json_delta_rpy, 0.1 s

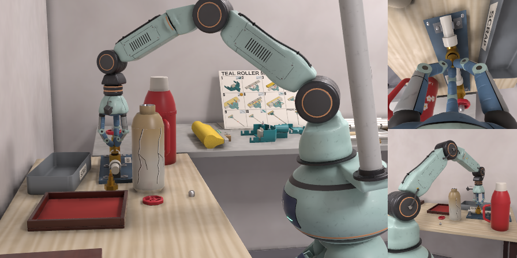R 546 -193 889, 0 0 -100, 82 -57 0, 4, tips 0 -10 146, 9 5 146, -8 4 146. Base. Camera 373 1413 1227, -5 -98 -18, -100 5 0

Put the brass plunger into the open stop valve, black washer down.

{"arm": {"position": {"x": 0.2, "y": 0.0, "z": -4.8}, "grip": 0.00}}
